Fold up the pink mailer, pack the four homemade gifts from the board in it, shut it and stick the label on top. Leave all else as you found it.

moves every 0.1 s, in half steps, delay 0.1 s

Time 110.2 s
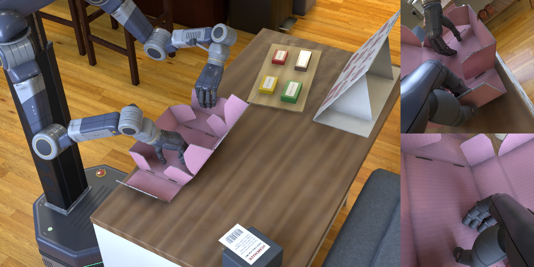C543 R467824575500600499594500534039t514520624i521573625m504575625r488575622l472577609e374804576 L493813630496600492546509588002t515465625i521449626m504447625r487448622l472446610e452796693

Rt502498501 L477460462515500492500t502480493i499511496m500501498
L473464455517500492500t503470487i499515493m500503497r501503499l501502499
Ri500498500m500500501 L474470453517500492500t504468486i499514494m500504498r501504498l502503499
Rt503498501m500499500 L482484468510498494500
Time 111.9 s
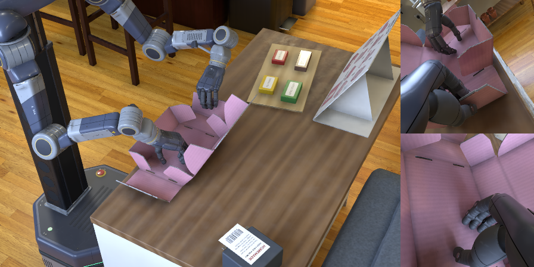C543 R467824574501600499594500534038t515520624i521574625m504574625r488575622l472577609e374804576 L494817631494599487546514587000t515463625i519451625m504450623r488449621l472450609e451797694

Rt503495501i499500500
hold
Lm500503498l500501500
hold
Ri500500501
Rt503494501
Lt504472487m500503499l500502499
Lt502486495i501507497m500501499r500501499l500501500
Ri500501501 Lt500501500i500499500m500499500r500499500l500499500
Lt500501500i499498500m500498500r500498500l500498500
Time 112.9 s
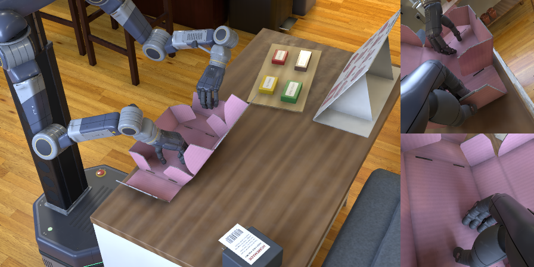C543 R467824575500600499594500534039t515520624i521573625m504575625r488575622l472577609e374804576 L494817631494599487546514587000t515463625i519451625m504450623r488449621l471450609e451797694

Rt503494501 Lt500502500i499497500m500497500r500497500l500496500
Ri500502500 Lt500503499i499496500m500496500r500496500l499496500
Lt500508499i500487500m500490501r500491500l500487500
Rt503493501 Lt500514500i501480501m500482502r500482500l500482500
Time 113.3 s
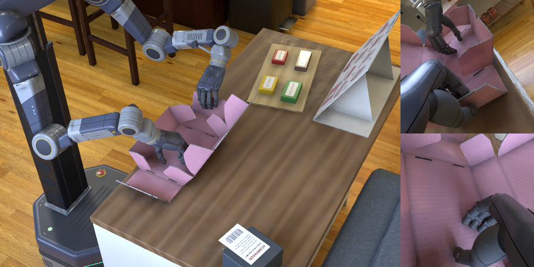C543 R467824574500600500594500534039t515520624i521574625m504575625r488575622l472577609e374804576 L494817631494599487546514588006t515467624i518447625m504445623r488445621l471446609e451797694

Lt500520500i502478500m500477502r500479500l500479501
Ri500502501 Lt500524500i502474500m500477502r500477501l500474500
Lt500526500i502474500m500476502r500476501l500477498
Lt501523500i501473499m500474501r500476500l499477493
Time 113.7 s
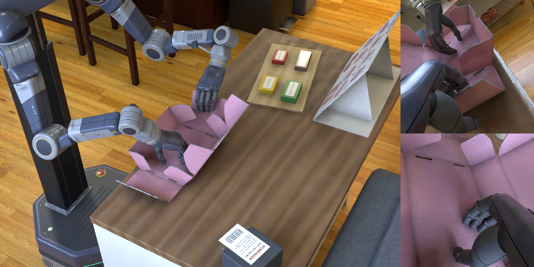C543 R467824574500600499594500534039t515520624i521574625m504575625r488575622l472577609e374804575 L494817631494599487546514588049t515487625i520422626m504422625r488423622l471421611e451797694

Rt503492501 Lt501517498i501482498m500479499r500478499l501484493
hold
Lt500504499
Ll500498499
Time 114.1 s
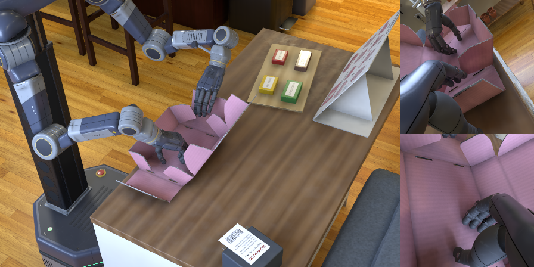C543 R467824574500600499594500534039t515520624i521574625m504575625r488575622l472577609e374804576 L494817631494599487546514588096t515511623i521398625m504394625r488394622l472397603e451797694

Ri499503500
hold
Rt503491500
Ri499503501
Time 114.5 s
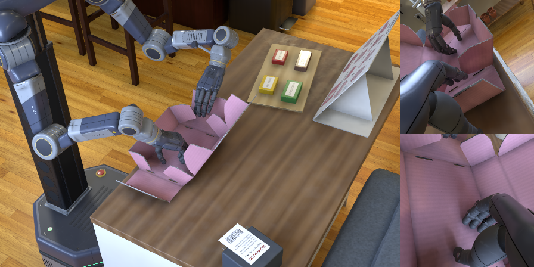C543 R467825575500600499594501534039t515520624i521574625m504575625r488575622l472577609e375804575 L494817631494599487546514588096t515512623i521399626m504394625r488394622l472396602e451797694

L498500499
Rt503492501 L499492502502498501500
L501480504502496501500
Rt502494501 L504466507502496499500
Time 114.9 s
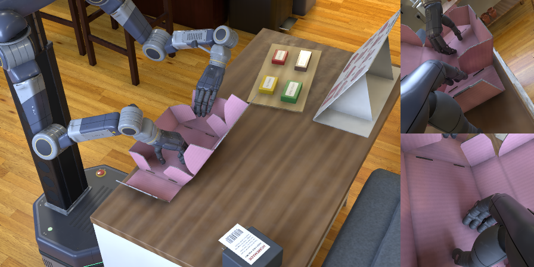C543 R467825575500600499594500534042t516517624i520574625m504574625r488575622l472577609e374804576 L494816632494599487546514588096t515512623i521399626m504394625r488394622l472396602e451797694

Ri500504501 L506454510502494499500
Rt502495501m499500501 L509450507504490501500
L510452501505484505500
L512460487504476509500
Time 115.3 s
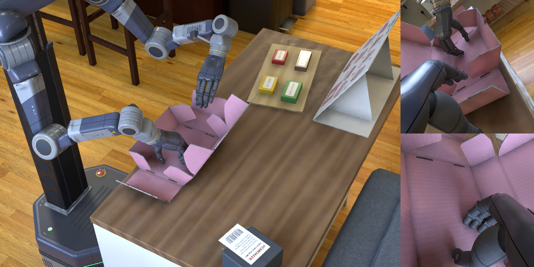C543 R467825575500600499594500534042t516518624i520574625m504575625r488575622l472577609e374804576 L495807634495599489541512591096t515512623i521399626m504394625r488394622l472395602e454795694

Rt501496501i501504502 L514470471504468514500
L518480457505458520500
L519490447504452524500
Rt501497501 L520496443503448526500
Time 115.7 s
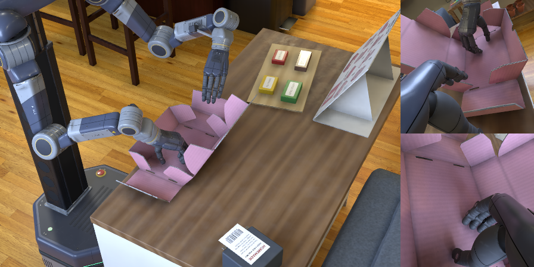C543 R467824574501600500594499534041t516518625i521574626m503574626r488575622l472577609e374804576 L499799627484598489511512599096t515512623i521399626m504394625r488394622l472395602e457792689

Rt500497501m501500500 L522498442503446526500
Ri500505500 L524502451501446527500
Rt500497500 L527510462497446526500
Rt499497500 L529520477494446523500
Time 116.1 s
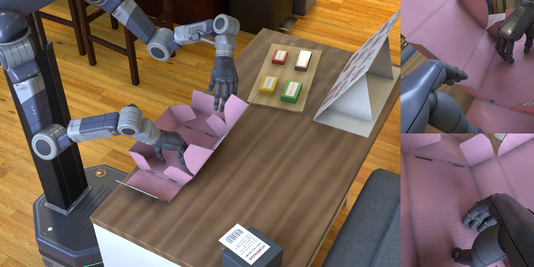C543 R467824574500600500594500534041t516519625i521575626m504574626r488575622l472577609e374804576 L503799615470593481468509594096t515512623i521399626m504394625r488394622l472395602e456792685

L530526488490446522500
L524544490491460516500
L511566482498482508500
Rt498497500 L500574477
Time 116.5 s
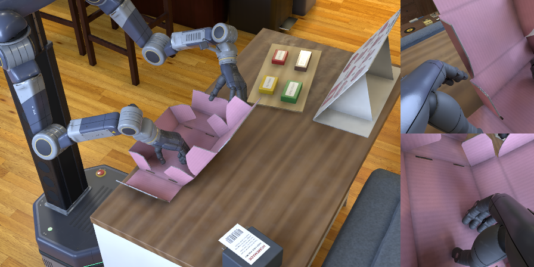C543 R467824574500600499594500534041t516519625i521575625m504574625r488575622l472577609e374804576 L509807612465587465438507578096t515512623i521399626m504394625r488394622l472395602e450797685

L493566473
Rm499500500 L485550471
Rt498498500i500503501 L480532467
L469518477497502497500i501494498
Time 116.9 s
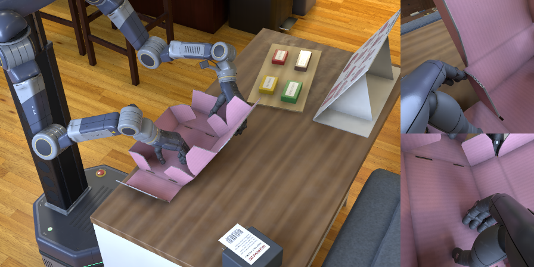C543 R467824575500600500594500534041t516518624i521574625m504574625r488575622l472577609e374804576 L508820606466587465437506577096t515512623i519399626m504394625r488394622l472395602e447799683

Rt498499500m500501500 L451508490490502491500
L449506498487502488500i504494498
Ri501505501 L456510502489504489500i504495498
Rt498501500 L469520500490504491500i504496499
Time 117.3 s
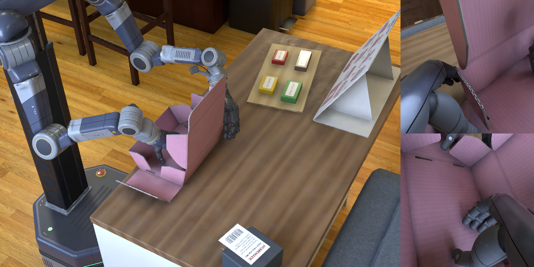C543 R467824575500600500594500533041t515518624i521574625m504574625r488575622l472577609e374804576 L500821605472586458437517576096t515512623i519395624m504394625r488394622l472395602e436805687

Rm501500500 L484528500490502491500i503497499
L486530498495504495500i503499500
Ri501505500 L485532496499504498500
Rt497501500 L483532495t496499500
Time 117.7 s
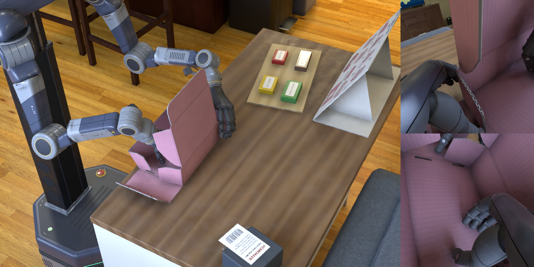C543 R467824575500600500594500533041t515518624i521574625m504575625r488575622l472577609e374804576 L499822605475585454439523575096t518513623i522391623m504394625r488394622l472395602e435806688

Li501502501
Rt497499500i500506501m499502500r500502500l500502500 Lt495499500
R495510503t497490500i500515500m499511500r500510500l501507500 Lt494500500i501503501
R492482508501502502500t497488500i501517500m499512500 Li500504501
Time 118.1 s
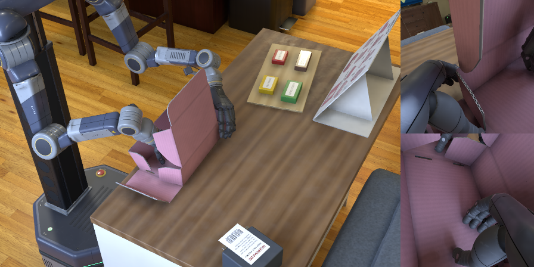C543 R466825575499600499594501533042t515518624i521576625m504576625r488576622l472578609e374804576 L499822606474585454439522576096t518512623i522391623m504394625r488394622l472395602e435806688

R492444512504514495500t500491500i501517500m500512500 Lt493500499i500503501
R490410512506530487500t502498500i500501500m500502500l499504500 Lt492499500i500502501
R490400514507542481500i499494500m500498500l499503500 Lt491498500
R493402510506550477500i499493500 Lt491498500
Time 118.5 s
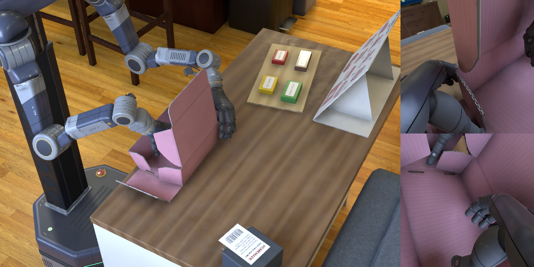C543 R465814577504600502598496522067t513508624i522592625m504588625r488584622l473585609e374805577 L499822605474585455439522576096t518513623i522394624m504394625r488394622l472395602e435806688

R501410504505554474500i500496500 Lt490497500i500502501
R511422497503556476500 Lt490497500
R517434492498556477500 Lt489497500i499502501
R522440488496556478500 Lt489496500
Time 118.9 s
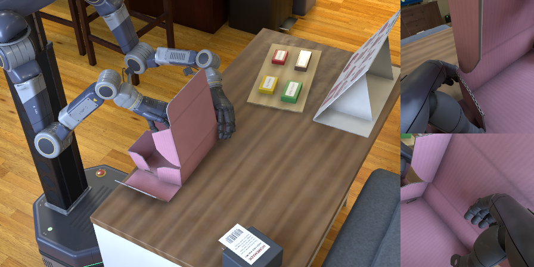C543 R467791577525597498594475476061t515509624i521585625m504585625r488585622l472587609e377805580 L499822605474585455438522576096t518514623i522394624m504394625r488394622l472395602e434806688

R536454481498542485500 Lt488496500
R554474471501518496500
R565490462503504505500 Lt488495500
R568496459504500507500e548458468 Lt487495500
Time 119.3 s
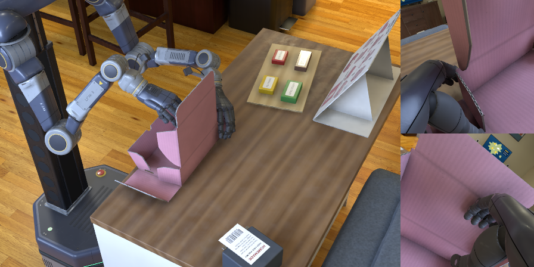C543 R475783573532594491583468454060t515509624i521585625m504583625r488585622l472587609e385801578 L499822605474585455438522576096t517514623i520394624m504394625r488394622l472395602e434806688

R571510460506500510500m501502501e545458471 Lt487494500
R574528458506500514500e545458479 Lt486493500i502502500
R568550463508500517500e537466487 Lt486493501
R556570470510500515500m500503500 Lt486492501
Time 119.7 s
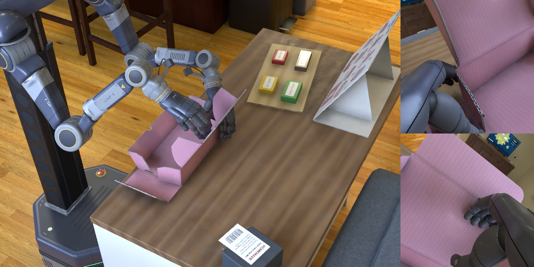C543 R492787563521598496586479453059t515509624i521584625m504583625r488585622l472587609e398790572 L499822605474585455438521575096t517515622i520394624m504394625r488394622l472395602e434806688

R535586481512500518500 Lt485492501i502502501
R510596494511500520500m500503500 Lt485491501
R496588501506500514500 Li502500500
R491568504m500500501
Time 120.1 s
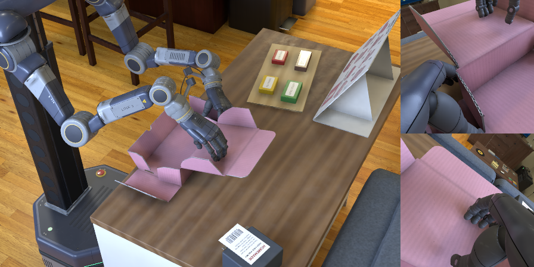C543 R498803560509600503587494452061t515509624i521584625m504586625r488585622l472587609e400788573 L499822605474585455438521575096t517514622i521395624m504394625r488394622l472395602e434806688

R495524503500500500500m500498500
R501476498497500495500 Lt485492500
R502432499493500488500t500495501
R490404506488500482500m500499500 Lt484491500
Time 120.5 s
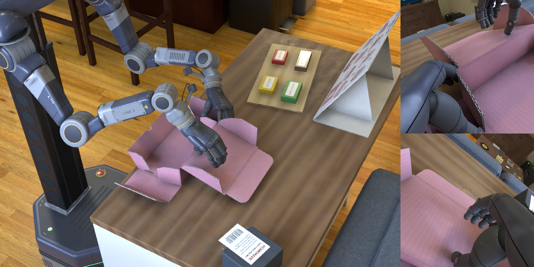C543 R498804560509600503587493452059t515510624i521584625m504585625r488585622l472587609e400789573 L499822605474585455438521575096t517514623i522395625m504394625r488394622l472395602e434806688

R469418516492498483500t500499500 Lt483490501i501500500
R447448527497494487500t500501500e470522496 Li500499500
R430474536500492492500e456534502 Lt483490501
R417492543504490495500
